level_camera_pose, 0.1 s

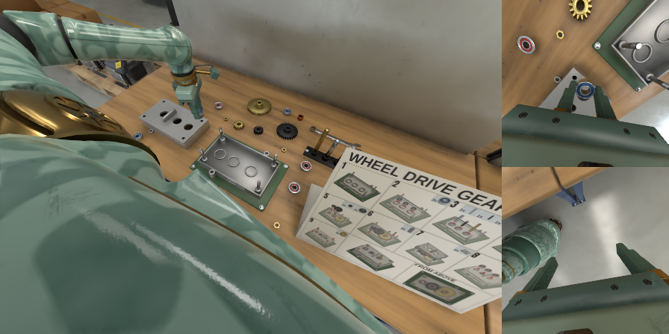R 445 410 -355, 1 100 -1, 77 -1 -64, 110. L -189 423 473, 1 100 1, -5 1 -100, 33. Base. Head 40 60. Camera 539, 0 87 50, 100 0 0
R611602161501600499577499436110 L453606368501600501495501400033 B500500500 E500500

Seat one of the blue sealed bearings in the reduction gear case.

L460607353501600500496500400023
